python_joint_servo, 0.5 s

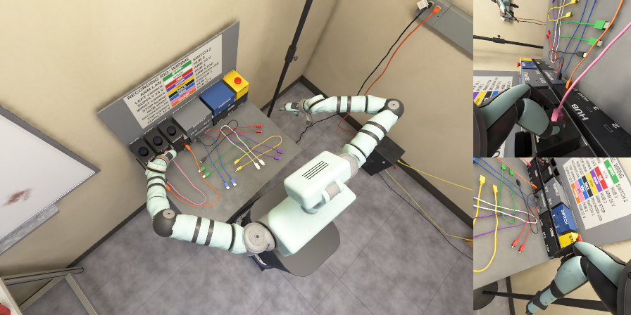R joints 113 105 -118 131 79 -42 31, 431 -331 200, 15 -21 -97, 82 57 0, 61, tips 13 -11 103, 13 89 104, 5 37 63. L joints 99 68 -119 80 -12 26 47, 623 287 141, 57 7 -82, -9 100 2, 11, tips 14 -23 104, 13 -56 105, 5 -37 55. Torso joints 265. Base. Camera 108 336 1304, 24 -25 -94, -61 -79 6
right.servo_j([1.971, 1.830, -2.058, 2.285, 1.379, -0.740, 0.545])
right.gripper.move(0.061)
right.move_thumb(0.013, -0.011, 0.103)
right.move_index(0.013, 0.089, 0.104)
right.move_middle(0.005, 0.037, 0.063)
left.servo_j([1.724, 1.182, -2.072, 1.401, -0.211, 0.451, 0.826])
left.gripper.move(0.011)
left.move_thumb(0.014, -0.023, 0.104)
left.move_index(0.013, -0.056, 0.105)
left.move_middle(0.005, -0.037, 0.055)
torso.move(0.265)
base.move(0.000, 0.000, 0.000)

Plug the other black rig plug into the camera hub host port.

right.servo_j([1.970, 1.831, -2.058, 2.284, 1.379, -0.739, 0.543])
right.move_thumb(0.013, -0.010, 0.103)
left.servo_j([1.903, 1.234, -2.245, 1.663, -0.153, 0.156, 1.069])
left.gripper.move(0.013)
left.move_thumb(0.013, -0.021, 0.104)
left.move_index(0.013, -0.057, 0.105)
left.move_middle(0.005, -0.038, 0.060)
